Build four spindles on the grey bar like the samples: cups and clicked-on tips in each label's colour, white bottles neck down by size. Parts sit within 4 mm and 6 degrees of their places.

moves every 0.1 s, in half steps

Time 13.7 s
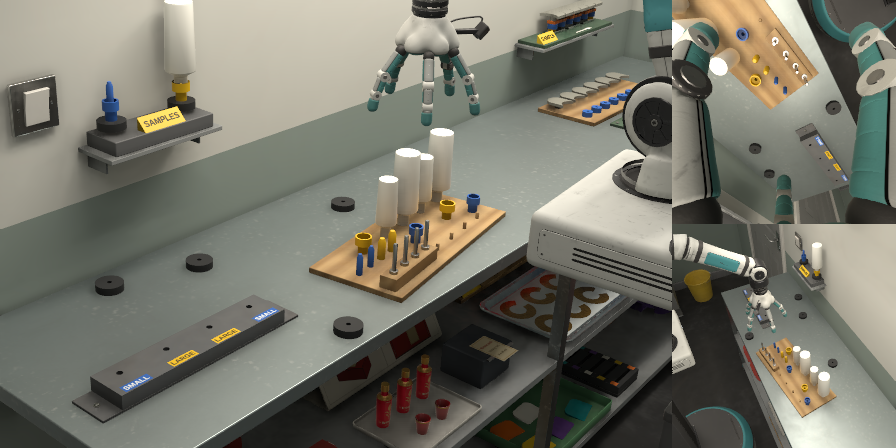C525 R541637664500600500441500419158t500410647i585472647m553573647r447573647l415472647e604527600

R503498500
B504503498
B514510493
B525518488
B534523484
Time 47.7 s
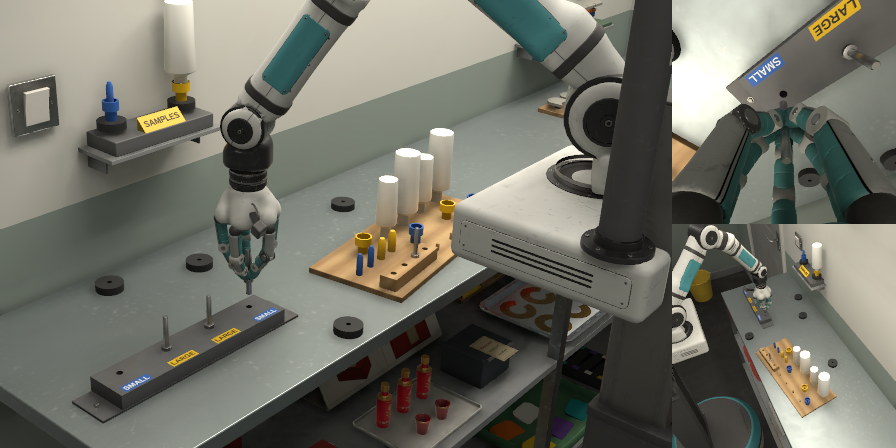C525 R471696616500600500423500564002t500492646i509498647m504508648r495507648l492498647e533554600

hold
hold
R503502500
R503506500
R503508500
R503508500
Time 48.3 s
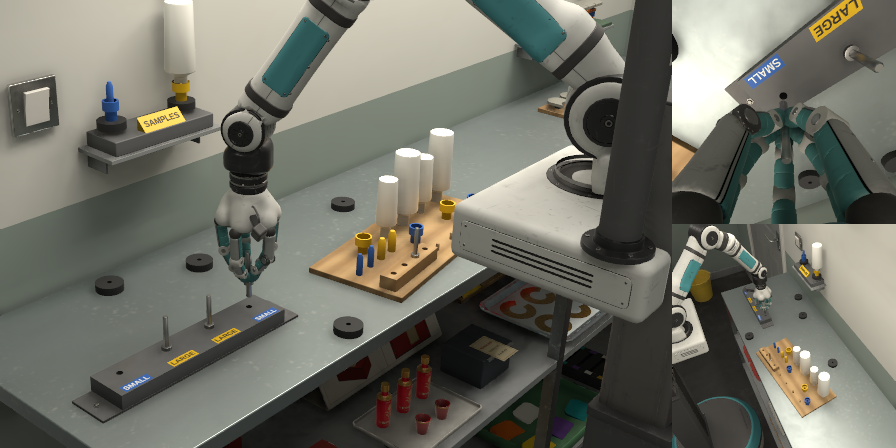C525 R471697615500600500423500564002t500492646i509498647m505508648r495507648l492498647e532555600

R504510498
R504510498
R503510500
R503508500
R502508501m482472473r521473471l526509479
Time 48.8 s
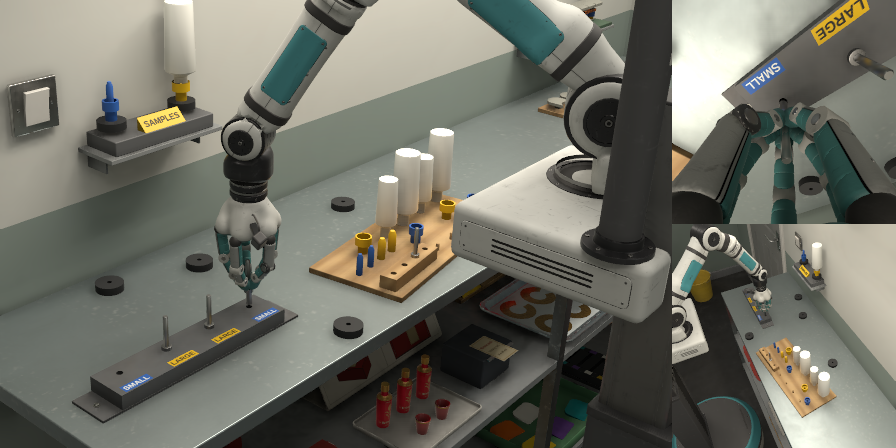C525 R471701615500600500423500564002t500492646i509498647m505508648r495507648l492498647e531556600

R500508503
R503508502
R504508501
R504508501
R503508500
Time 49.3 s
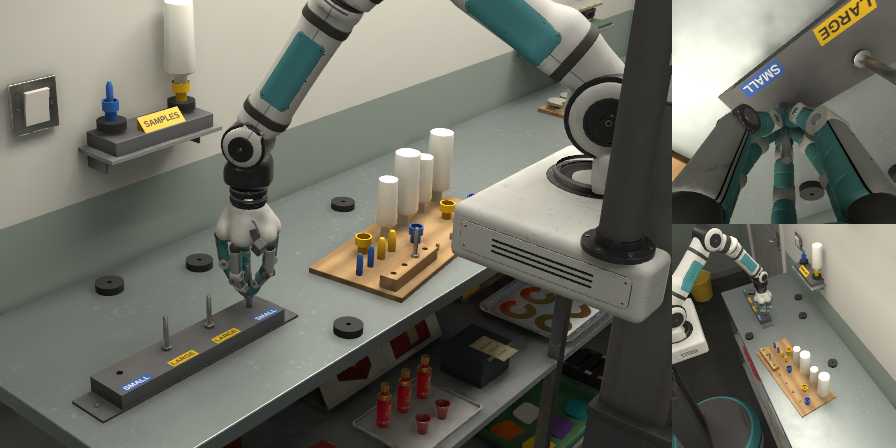C525 R471703615500600500423500564001t500492646i509498647m505508648r495507648l492498647e529558601

R503508500
R504508498
R506508499
R506510499
R503510500t500509495i486506491m490484488r512485488l514505491
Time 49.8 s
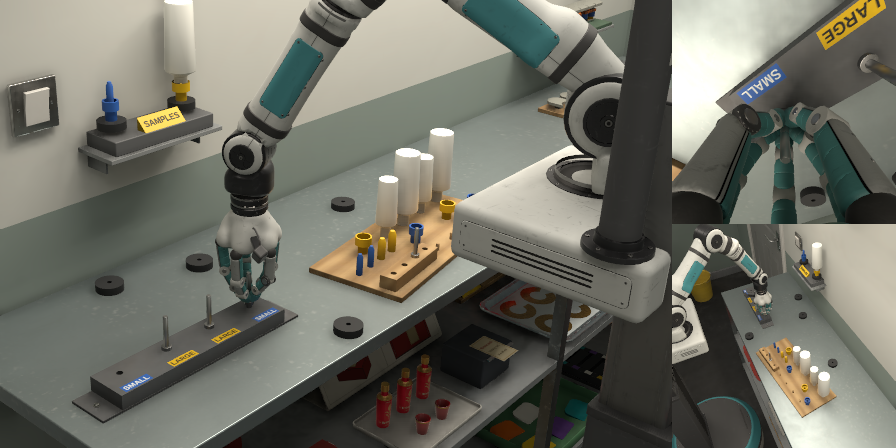C525 R471706615500600500423500564002t500492646i509498647m505508648r495507648l492498647e528560601

R503506500t500499500i499500500m500499500r500499500l501500500
R503502500i501500500m500501500r499500500l499500500
Rr500500499
Rt500500499i500500499m500500499r500500499l500500499
Rt500499500i501500499r500500499l500500499
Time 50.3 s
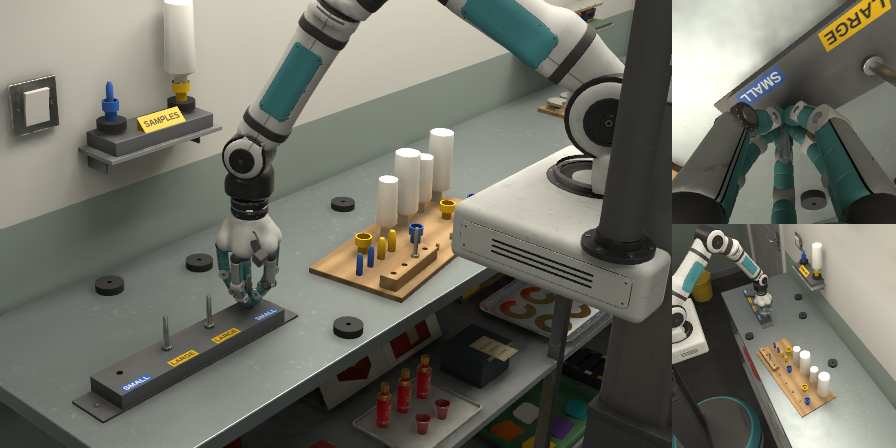C525 R471708615500600500423500564006t500490646i511497647m506510648r493509649l490497647e528561601

Rt500495500i504499499m503503499r498503499l496498499
Rt500490500i509497499m507507498r495508498l491497499
Rt500488500i510496500m509510498r493510498l488496499
Rt500493500i507497500m506507499r495507499l492497500
Rm502503501l496498501
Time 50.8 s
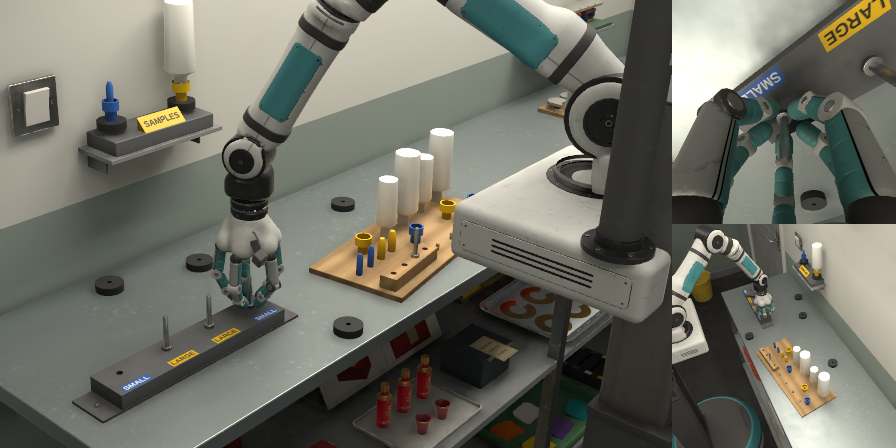C525 R471708615500600500423500564027t500478646i520494646m513517646r488517646l480494646e527561601

Rm500500501r499500501
hold
R503486500
R503462500r501500500
R504438501
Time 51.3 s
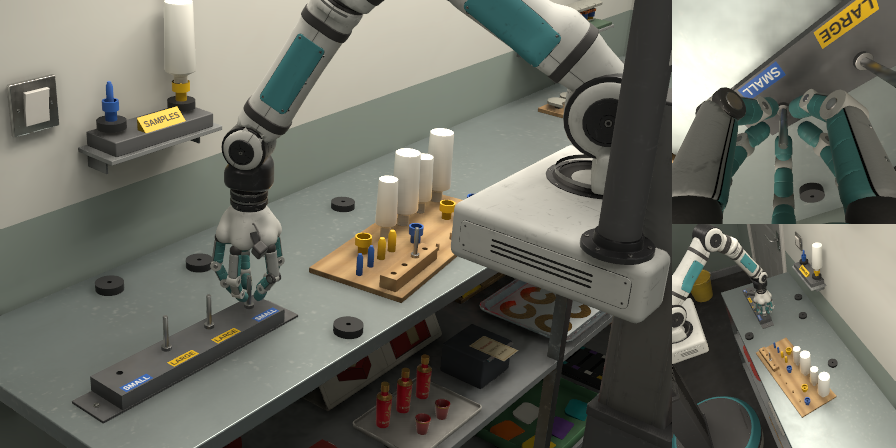C525 R471702615500600500423500564028t500478646i521493646m513518647r487518647l479493647e529559601

R506424502
R517424510
R538434523
R557450538
R574464548
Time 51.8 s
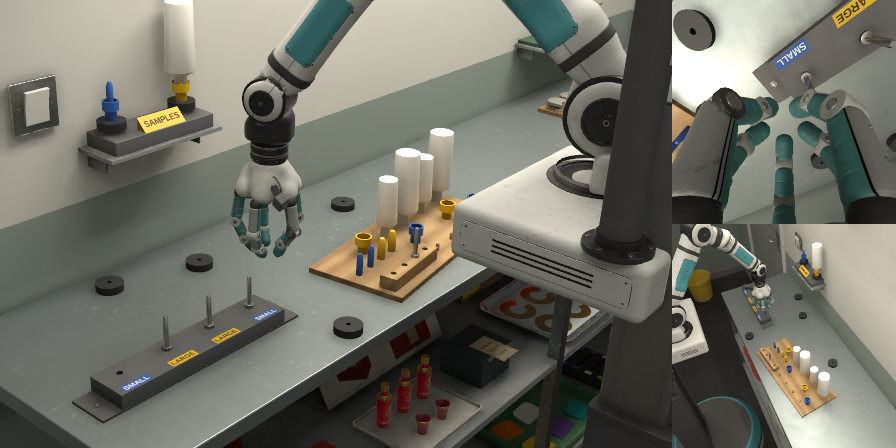C525 R480685621499600500423500564028t500478646i521493646m513518647r487518647l479493647e542546601

R583478556
R586486555
R586490555
R587492558
R587492558
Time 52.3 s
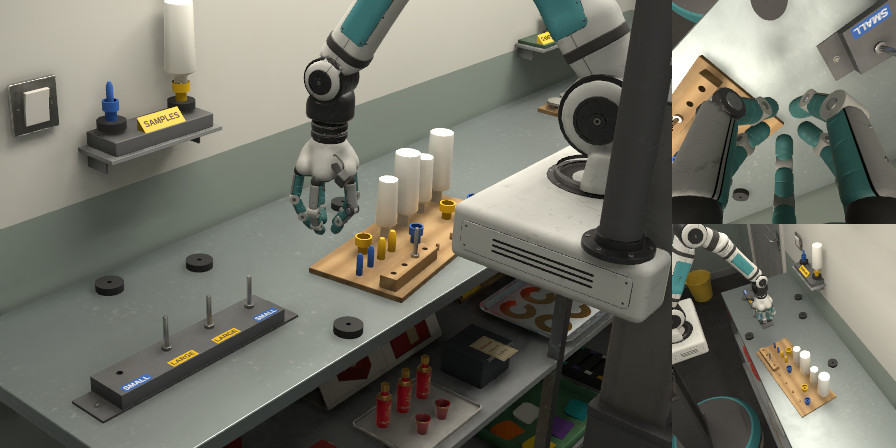C525 R504682637499600500423500564028t500478646i521493646m513518647r487518647l479493647e555538607

R586492555
R586492555
R585492557
R587494558
R588496556
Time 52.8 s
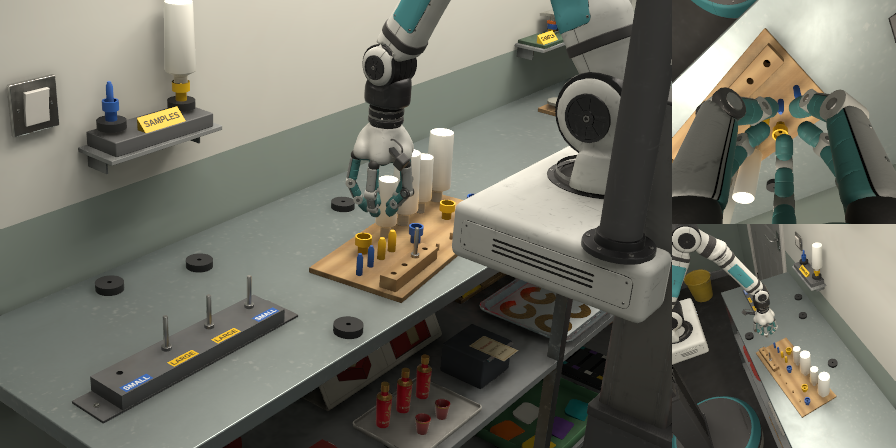C525 R527681653499600500423500564028t500478646i521493646m513518647r487518647l479493647e567534613

R585506554
R577518551
R560532540
R538544523
R517538510
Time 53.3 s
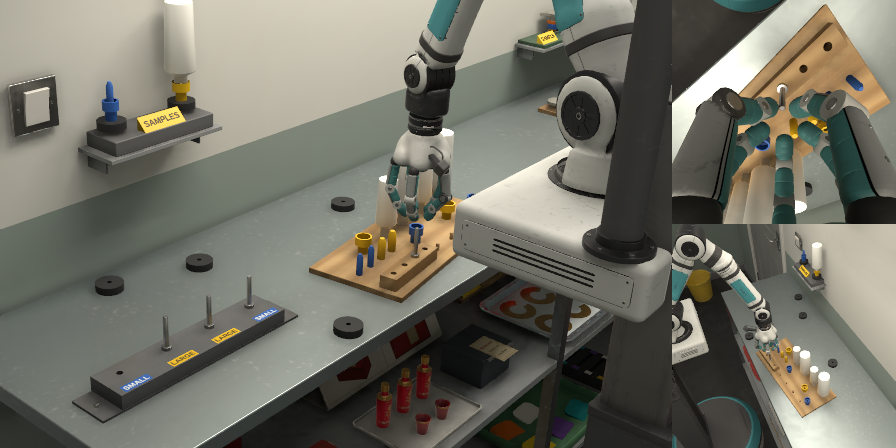C525 R543689663500600500423500564028t500478646i521493646m513518647r487518647l479493647e571536622

R505520504
R503506500
hold
hold
hold
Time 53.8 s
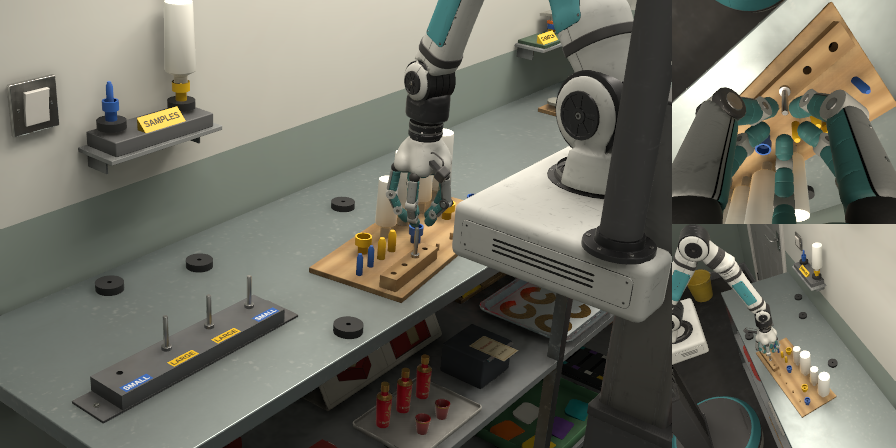C525 R543690663500600500423500564028t500478646i521493646m513518647r487518647l479493647e570538624

R500524500
R501548498
R501558498
R501552498t500501501m499498500r501498500l502501500
R501538498t500504501i496501501m497496500r503495500l505502500
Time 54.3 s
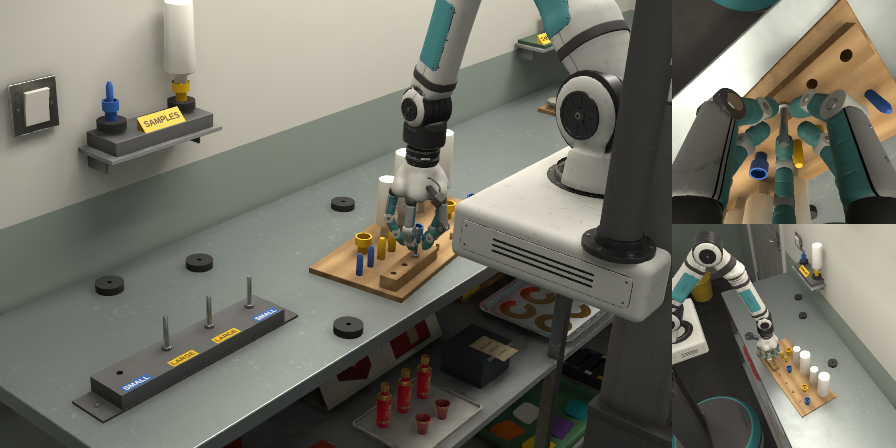C525 R543703663500600500423500564027t500478647i521493646m513517647r488517647l480493647e565545632

R503522500t500505500m497496500
R503508500t500506500m497496500r503495500l505502500
Rt500506500i494502500m496495500r504495500l506502500
Rt500505500i494502500r504495500l505502500
Rt500506499i494502499m496495499r504495499l506502499
